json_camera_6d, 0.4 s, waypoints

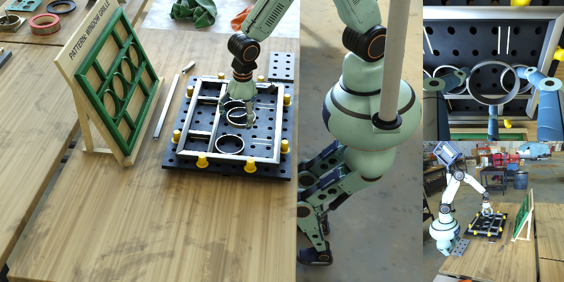R 95 -82 1560, 1 75 66, -62 53 -58, 89, tips 0 -53 146, 46 26 147, -45 26 146. Base. Camera 1098, -1 -75 -67
{"arm": {"position": [0.095, -0.082, 1.560], "rotation": [0.785, 0.406, -0.468, -0.619, 0.526, -0.583], "gripper": 0.089, "thumb": [0.000, -0.053, 0.146], "index": [0.046, 0.026, 0.147], "middle": [-0.045, 0.026, 0.146]}, "base": [0.000, 0.000, 0.000]}

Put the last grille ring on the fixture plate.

{"arm": {"position": [0.096, -0.082, 1.559], "rotation": [0.785, 0.406, -0.467, -0.619, 0.526, -0.583], "gripper": 0.073, "thumb": [0.000, -0.029, 0.143], "index": [0.015, 0.007, 0.139], "middle": [-0.014, 0.008, 0.139]}, "base": [0.002, -0.028, 0.000]}
